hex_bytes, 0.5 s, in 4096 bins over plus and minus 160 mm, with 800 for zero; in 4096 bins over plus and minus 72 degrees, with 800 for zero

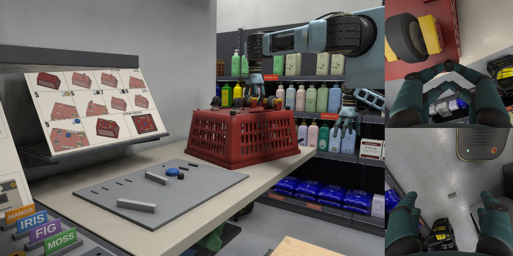R 738 257 1333, 0 100 0, -85 0 -52, 112, tips 19 -66 131, 19 66 131, -19 66 131, -19 -66 131. L 292 105 1334, 2 100 -3, -40 4 91, 12, tips 19 14 130, 19 -14 131, -19 -4 127, -19 6 127. Base. Camera 303, 0 17 99, 100 0 0

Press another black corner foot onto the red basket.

800800800800800800000800800800800800800800800800800800800800800800800800800B8C7FF97086F8005FA8E98006538B680098E8B8800800800
